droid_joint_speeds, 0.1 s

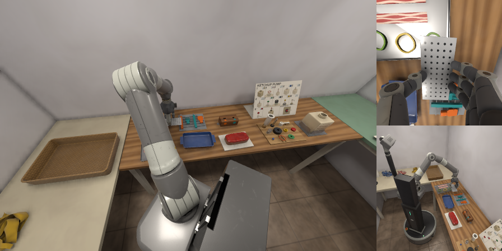R joints 30 38 -29 96 7 59 -28, 427 -452 113, 1 -1 -100, 56 -83 2, 53, tips 0 -42 176, 30 35 178, 0 34 178, -30 34 178. Torso joints 754. Base. Head -62 48. Camera -23 86 802, 31 -59 -74, -88 -47 0

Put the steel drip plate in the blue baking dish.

[0.21, -0.31, -0.06, 0.54, 0.08, -0.31, -0.22, 0.75, 0.000, 0.000, 0.000, 0.000, 0.000, 0.000, 0.000, 0.000, 0.000, 0.000, 0.000, 0.000, 0.000, 0.000, 0.000, 0.00, 0.00, 0.00]
